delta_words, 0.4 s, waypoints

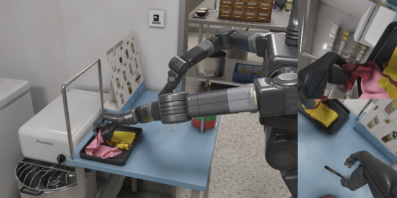R 107 740 1355, 36 93 -11, -89 37 27, 39, tips 14 20 124, 24 74 125, 6 74 125, -10 41 66, -22 39 59. L -208 728 1114, -62 74 -28, 76 47 -44, 0, tips 15 -41 123, 23 -53 125, 6 -53 125, -10 -43 56, -22 -42 51. Base. Camera 1642, 0 45 89, 100 0 0

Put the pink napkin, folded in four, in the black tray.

R right 0 close 1t500500500i500500500m500499500r500500499l500500499 L right 7 down 6 near 3 tipaway 1 cw 1 tipleft 2t501489496i499505498m500506497r500500500l500500500 B500500500
